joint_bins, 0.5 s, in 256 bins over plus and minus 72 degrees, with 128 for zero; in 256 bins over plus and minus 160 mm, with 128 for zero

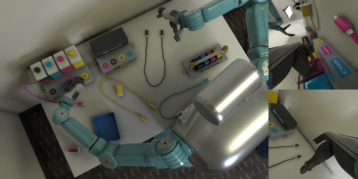R joints 106 44 -86 123 -119 87 -101, 500 -145 192, 0 0 -100, 100 0 0, 96, tips 15 -12 123, 21 106 124, 4 106 125. L joints 41 40 -8 68 102 -70 -141, 630 348 71, 84 -23 -49, 24 97 -3, 1, tips 17 -35 106, 19 -58 108, 6 -45 63. Torso joints 258. Base. Camera 198 320 1407, 14 -12 -98, -66 -75 0

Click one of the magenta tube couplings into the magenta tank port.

128 128 128 128 128 128 128 255 128 128 128 128 128 128 128 128 128 128 127 128 126 128 128 126 0 129 125 126 129 131 125 128 128 128 128 128 128 128
